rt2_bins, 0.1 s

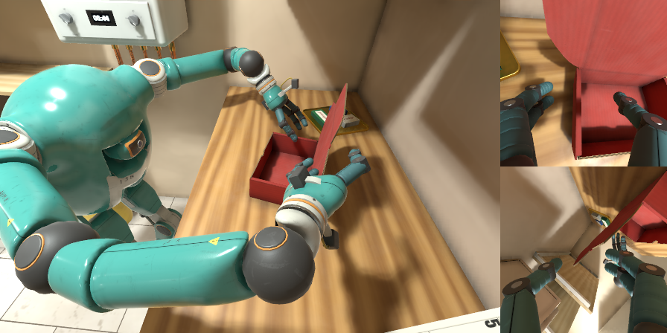R 711 -64 222, 16 97 -16, -77 2 -63, 64, tips 0 -41 146, 12 40 147, -12 40 147. L 612 216 98, 70 -15 -70, -4 -99 17, 90, tips 0 54 145, 12 -53 147, -12 -53 147. Base. Camera 684 -409 492, -25 70 -66, 94 35 1

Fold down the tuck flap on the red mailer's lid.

0 128 128 128 128 128 128 126 128 128 128 128 128 128 128 128 128 129 127 133 128 128 128 73 128 128 128 128 128 128 128 128 128 128 128 128
